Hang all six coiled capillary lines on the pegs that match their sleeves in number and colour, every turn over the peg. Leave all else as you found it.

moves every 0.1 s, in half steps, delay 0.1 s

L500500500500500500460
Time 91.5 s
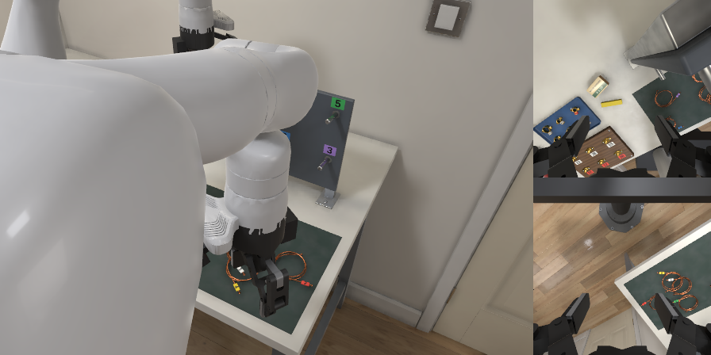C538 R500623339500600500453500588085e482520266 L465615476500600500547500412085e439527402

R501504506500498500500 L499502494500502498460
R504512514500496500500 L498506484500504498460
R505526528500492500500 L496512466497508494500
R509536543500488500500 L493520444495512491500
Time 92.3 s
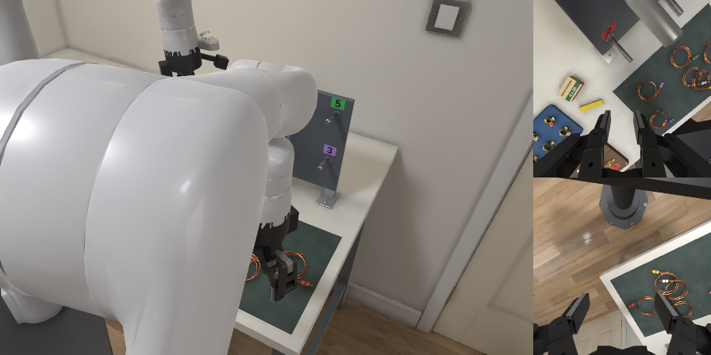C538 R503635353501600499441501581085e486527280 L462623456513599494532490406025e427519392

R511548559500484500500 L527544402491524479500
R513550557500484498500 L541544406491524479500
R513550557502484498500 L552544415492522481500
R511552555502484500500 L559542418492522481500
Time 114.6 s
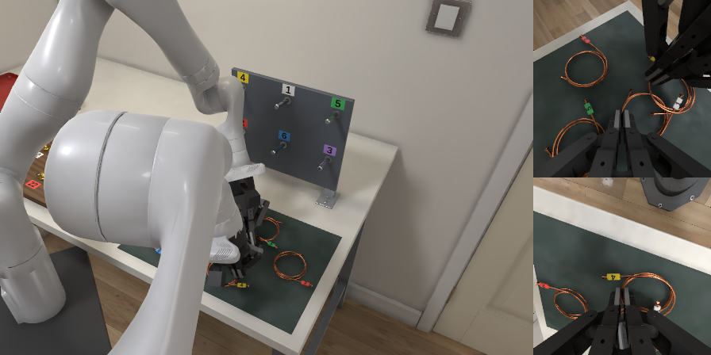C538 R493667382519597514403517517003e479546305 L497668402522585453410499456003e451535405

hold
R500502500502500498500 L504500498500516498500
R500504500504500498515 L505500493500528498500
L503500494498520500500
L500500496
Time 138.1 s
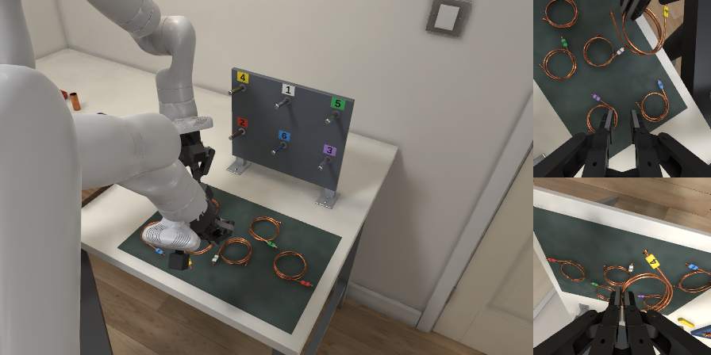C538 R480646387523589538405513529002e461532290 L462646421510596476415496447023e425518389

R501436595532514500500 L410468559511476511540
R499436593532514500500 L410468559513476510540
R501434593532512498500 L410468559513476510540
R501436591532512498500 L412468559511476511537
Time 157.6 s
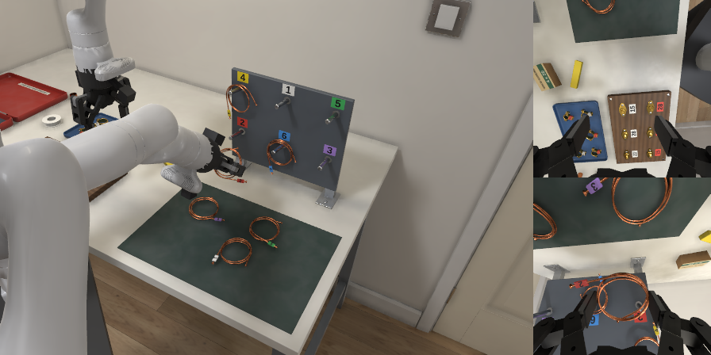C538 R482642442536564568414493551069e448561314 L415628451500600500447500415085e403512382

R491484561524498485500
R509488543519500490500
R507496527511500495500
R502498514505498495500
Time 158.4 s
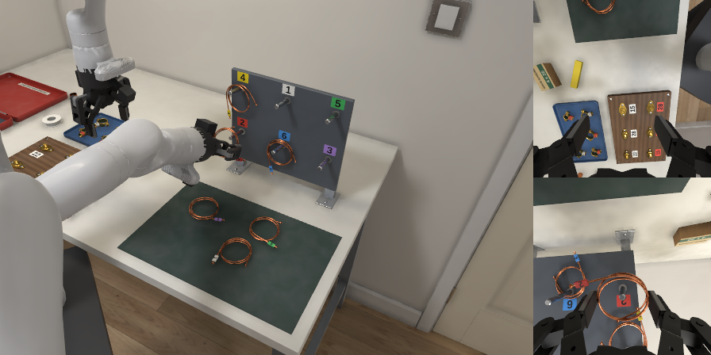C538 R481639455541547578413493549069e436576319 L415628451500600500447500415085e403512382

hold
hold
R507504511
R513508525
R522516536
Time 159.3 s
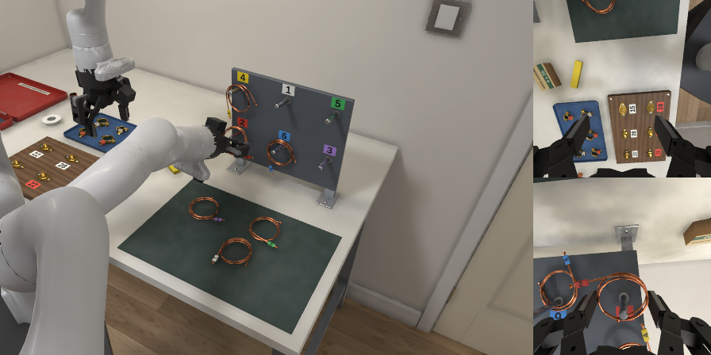C538 R486643463541547578414493550069e446585325 L415628451500600500447500415085e403512382

R498508502
hold
hold
R500500500
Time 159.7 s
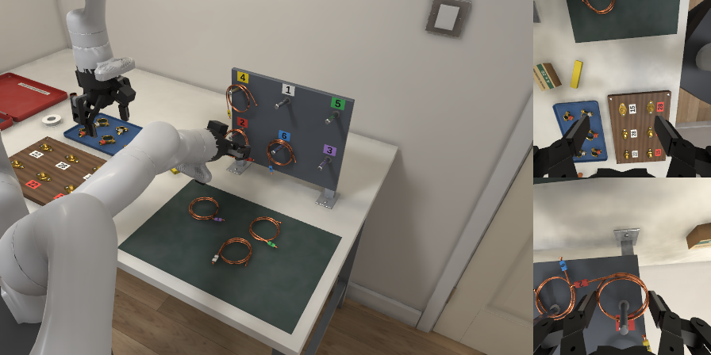C538 R486645464541547578414493550073e446588326 L415628451500600500447500415085e403512382

hold
hold
hold
hold
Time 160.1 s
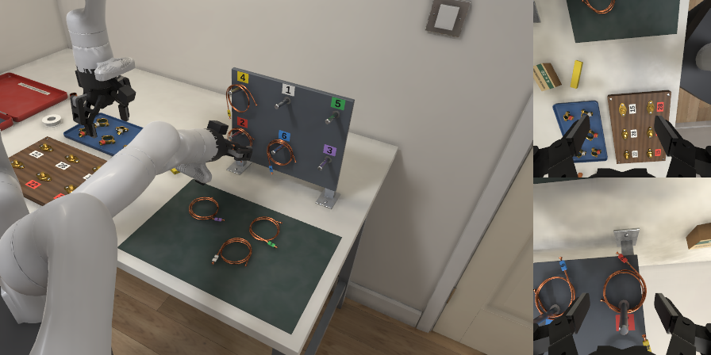C538 R486645464541547578414493550085e446588326 L415628451500600500447500415085e403512382

hold
hold
hold
hold
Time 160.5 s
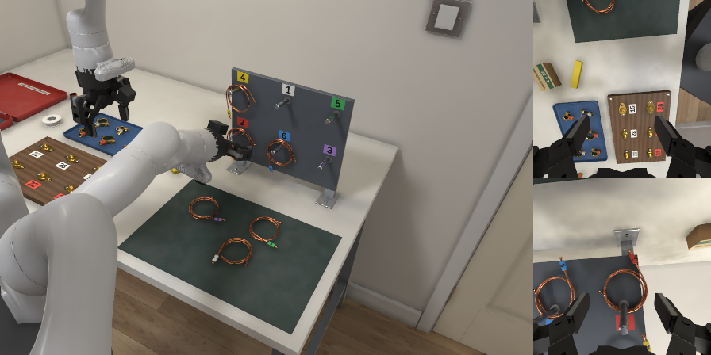C538 R486645464541547578414493550085e446588326 L415628451500600500447500415085e403512382

hold
R500500498
R497498490498500500500
R490494481494498503500
R480490466487498508500
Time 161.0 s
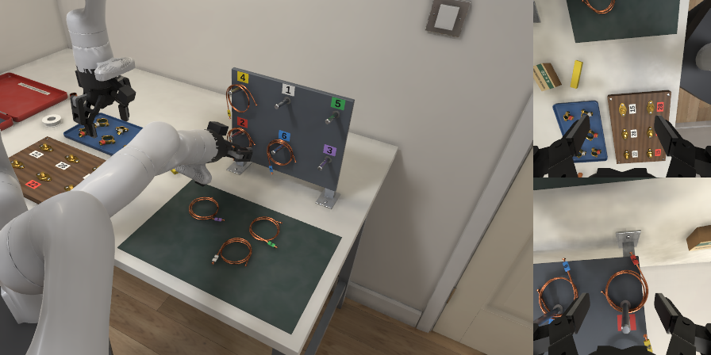C538 R486645463541548578413493550085e446587326 L415628451500600500447500415085e403512382

R476492450479498511500
R484498433471498511500e523430475
R495508422465496514500
R505518421464496516500
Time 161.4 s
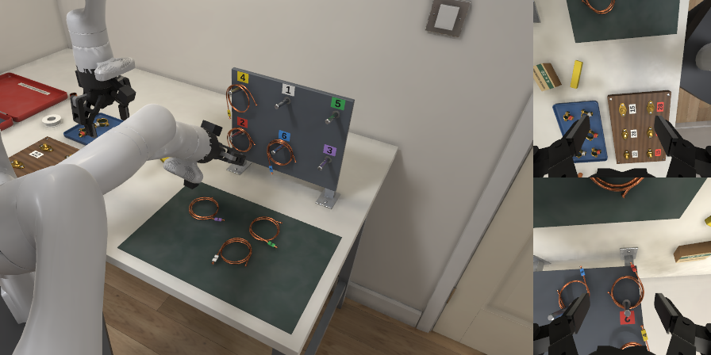C538 R482643453536560571413495549085e448573321 L415628451500600500447500415085e403512382

R513524422464496516500
R515528420464496516500
R519526419464496516500
R519526421462496519500
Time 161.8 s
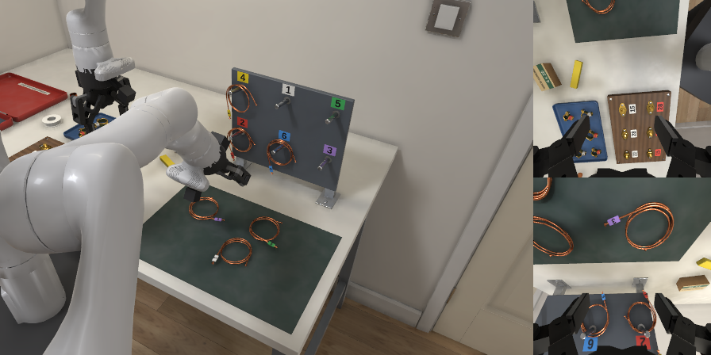C538 R484649433525582551412498547085e460562317 L415629451500600500447500415085e403512382

R519526421462496519500
R517526421462496517500
R515526422464496516500
R517528421464496516500
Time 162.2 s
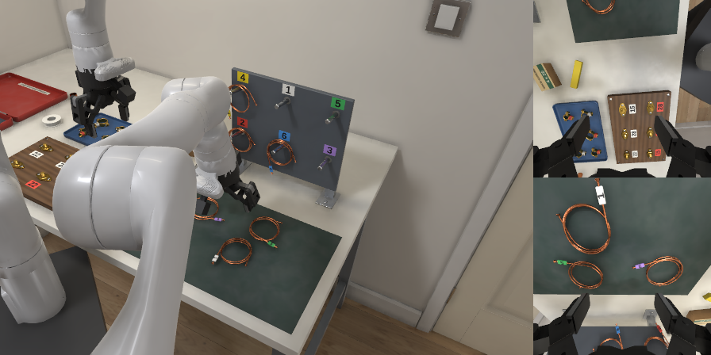C538 R487654416513595528410499544085e472561317 L415628451500600500447500415085e403512382

R519526423464498516500
R515520436469498514500
R510516452477498511500
R507512471485498506500
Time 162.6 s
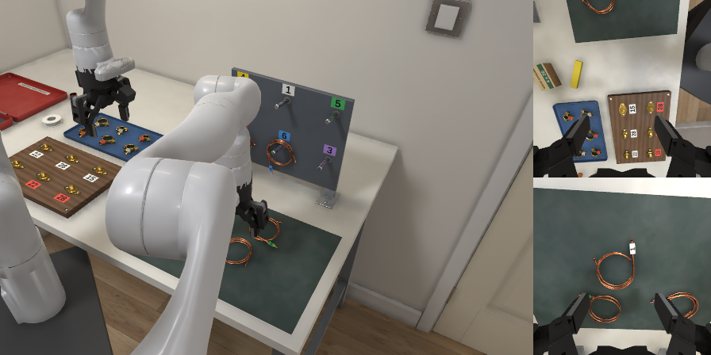C538 R490658402502600506409500542085e481566319 L415628451500600500447500415085e403512382

R506508483492500503500
hold
R504500498498500500500
hold
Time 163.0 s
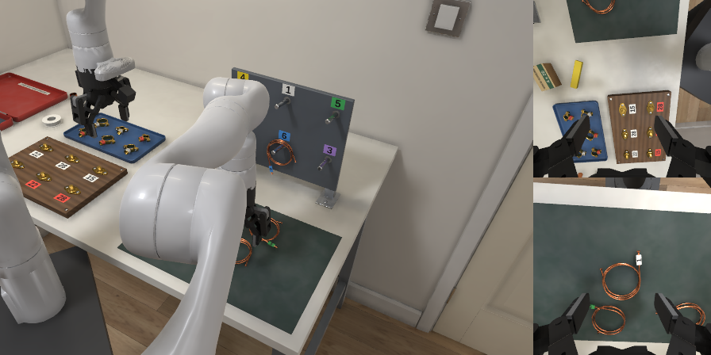C538 R491659399500600501409500542085e483569320 L415628451500600500447500415085e403512382

hold
R500502500
hold
R500508500
R500520498e492502503
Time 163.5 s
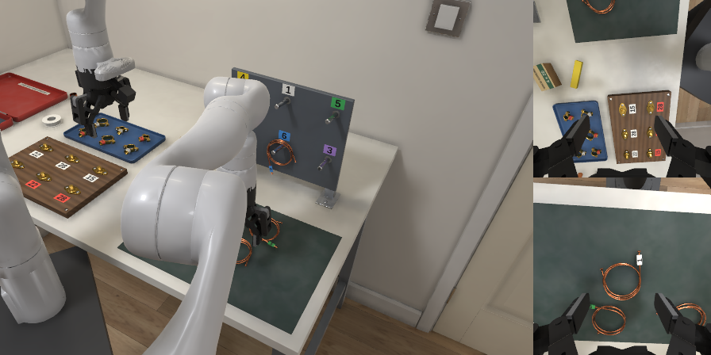C538 R491660399500600500409500542085e483570321 L415628451500600500447500415085e403512382

R500536498
R500546498
R500542498
R500530500
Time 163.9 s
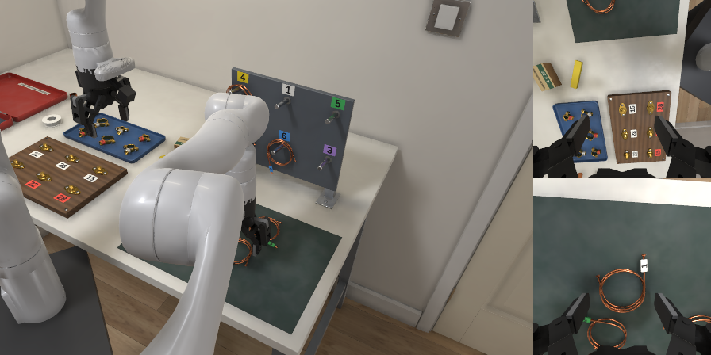C538 R491668398500600500409500542085e482571321 L415628451500600500447500415085e403512382

R500512502
hold
R500502500
hold
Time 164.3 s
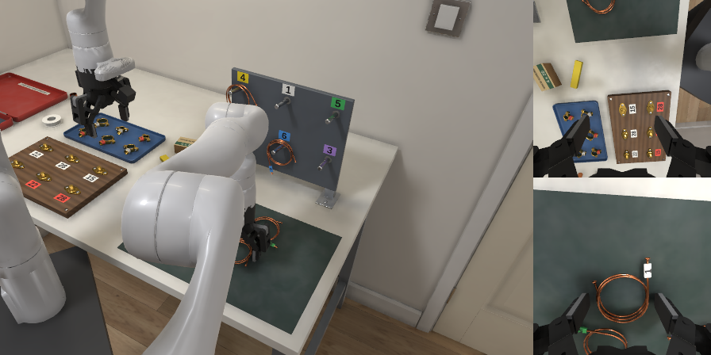C538 R491671398500600500409500542085e483572322 L415628451500600500447500415085e403512382

R500500500500500500481
hold
hold
hold
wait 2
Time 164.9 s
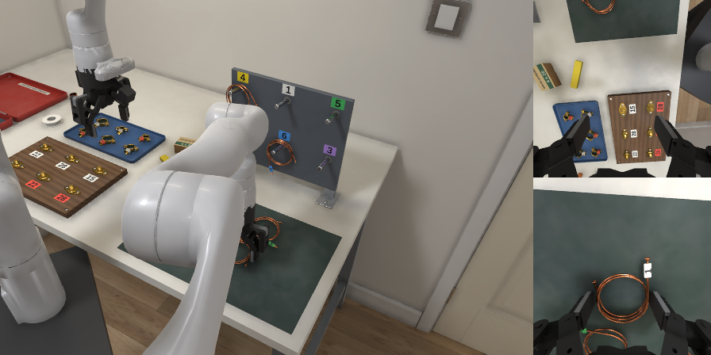C538 R491671398500600500409500542069e483572322 L415628451500600500447500415085e403512382

hold
hold
R500488500502500500500
R500472502504500498500
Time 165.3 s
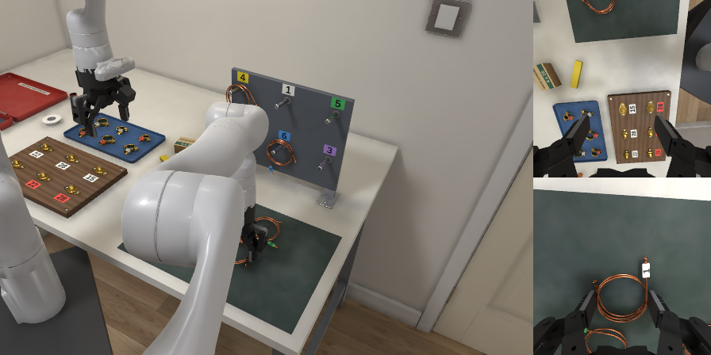C538 R491671398500600500409500542067e483572322 L415628451500600500447500415085e403512382

R503446508507500493500
R504430514513500490500
R510426529520500485500
R517428542526500479500
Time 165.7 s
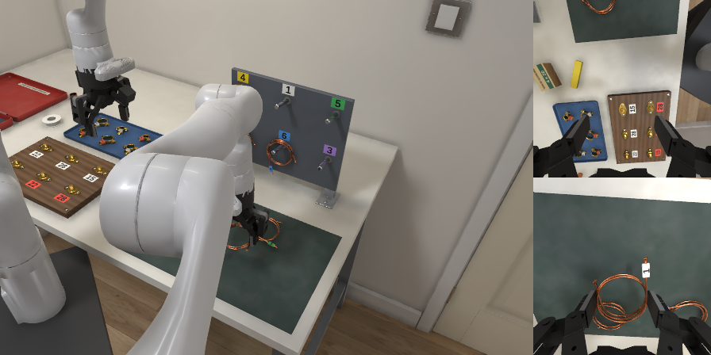C538 R492658401506599509409502542067e480564318 L415628451500600500447500415085e403512382

R516430548530500478500
R516426550532500478500
R518426550531500476500
R516428550531498476500e450464472
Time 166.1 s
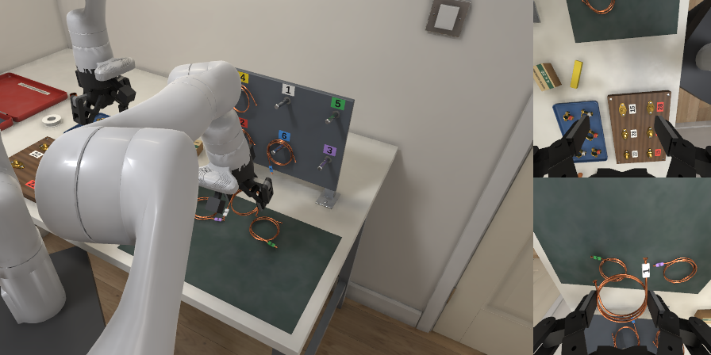C538 R496643411522593530410507543067e474553311 L415628451500600500447500415085e403512382

R514426551531498476500e451470474
R518424550531500476500
R516426550531500476500
R516428550533500476500
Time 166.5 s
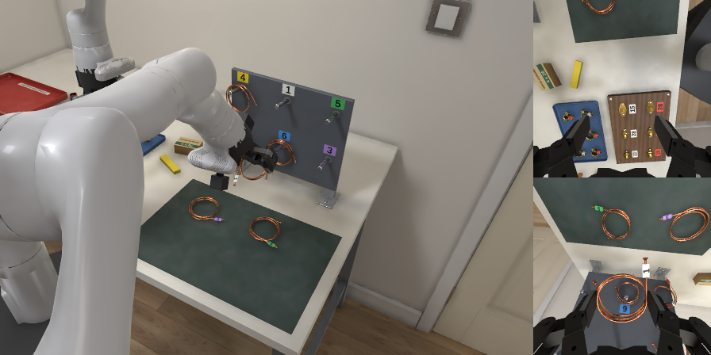C538 R499627422536578550411513544067e464547306 L415628451500600500447500415085e403512382

R516430552533500476500
R521436554530500478500
R523452554526500481500
R522470550522500483500
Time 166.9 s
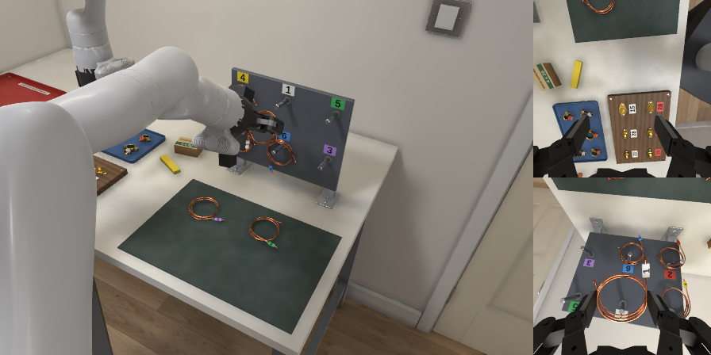C538 R504611434548558566414516548067e456546305 L415628451500600500447500415085e403512382

R515486539517498488500
R511490527511498491500
R508496513505500495500
hold
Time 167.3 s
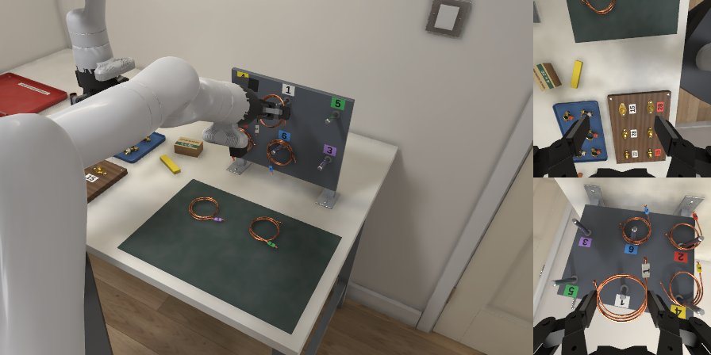C538 R507608441551547572415518549067e451552308 L415628451500600500447500415085e403512382

hold
hold
hold
R505502511
R513508525
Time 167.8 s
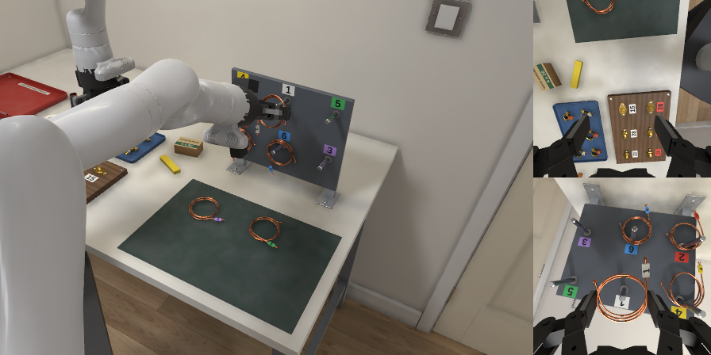C538 R507608441551547572415518549067e451552309 L415628451500600500447500415085e403512382

R521514538
R519516544
R514518533
R508520517500500500518
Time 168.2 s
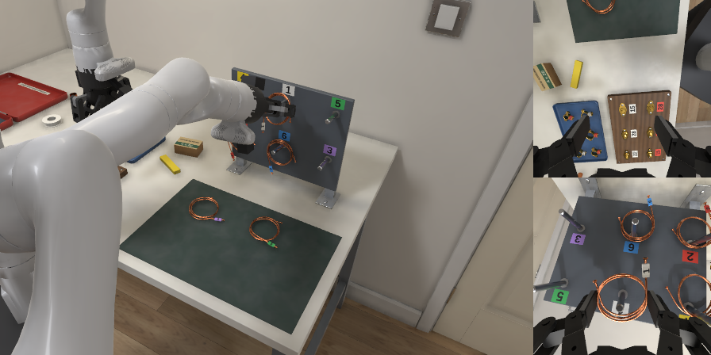C538 R510611449552547572415518549067e457560315 L415628451500600500447500415085e403512382

R503516508
R500508502
hold
R498502500
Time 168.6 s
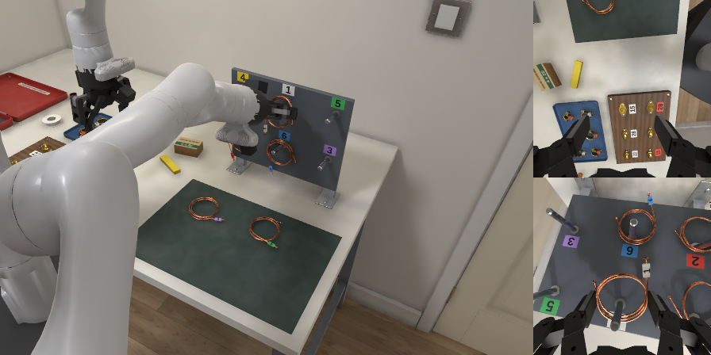C538 R512614451552547572415518549072e458563317 L415628451500600500447500415085e403512382

hold
hold
hold
hold
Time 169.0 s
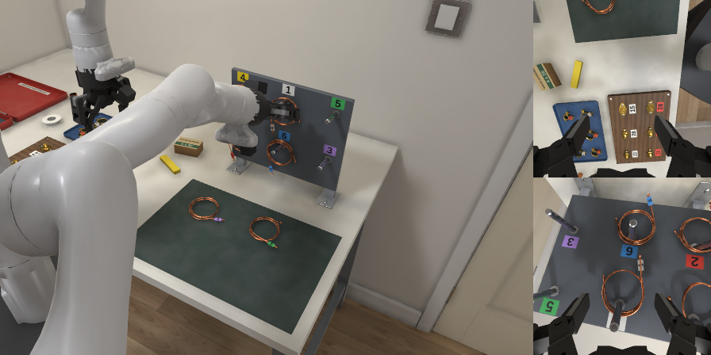C538 R511614451552547572415518549085e458563317 L415628451500600500447500415085e403512382

hold
hold
hold
hold
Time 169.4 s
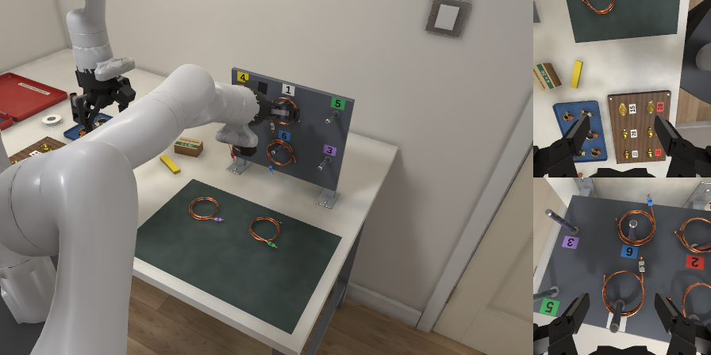C538 R512614451552547572415518549085e458563317 L415628451500600500447500415085e403512382

hold
hold
hold
hold
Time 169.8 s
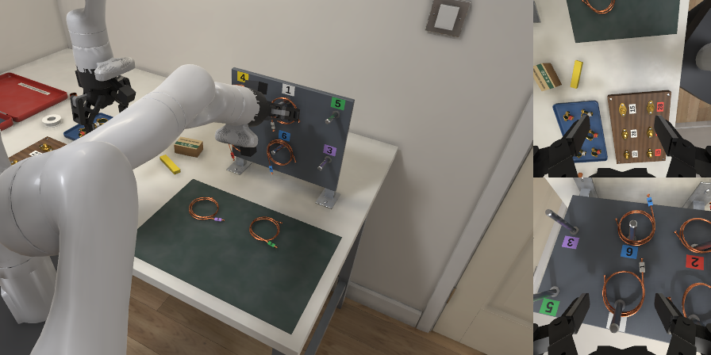C538 R512614451552547572415518549085e458563317 L415628451500600500447500415085e403512382

hold
hold
R495498491498500502500
R487498477494498503500e490476483
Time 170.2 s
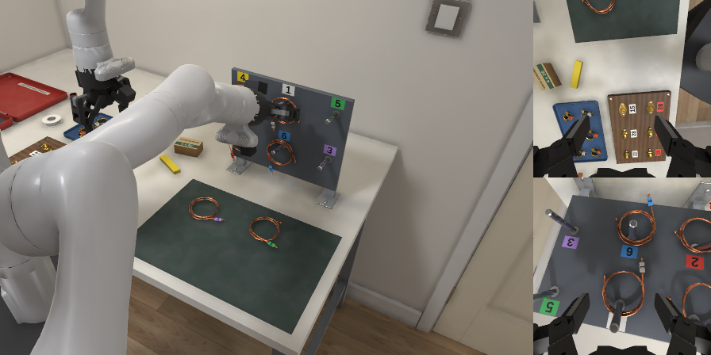C538 R512614451552547572415518549085e458563317 L415628451500600500447500415085e403512382

R475500461491496507500
R464512450485494512500
R448534454478492515500
R435562463472490519500
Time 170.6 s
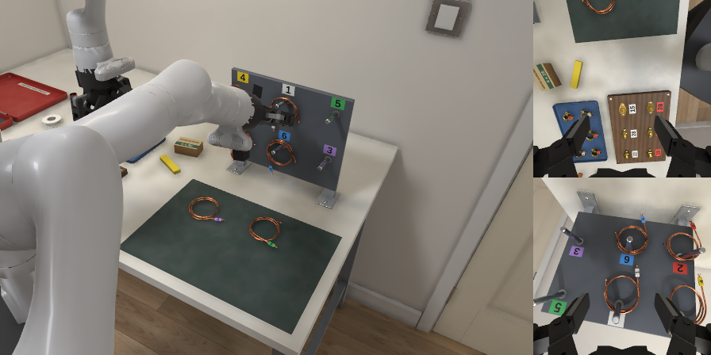C538 R507615443547554570413517546085e457555312 L415628451500600500447500415085e403512382

R430584474470490520500
R433588482472490519500
R430590486470488522500
R432592484470490522500
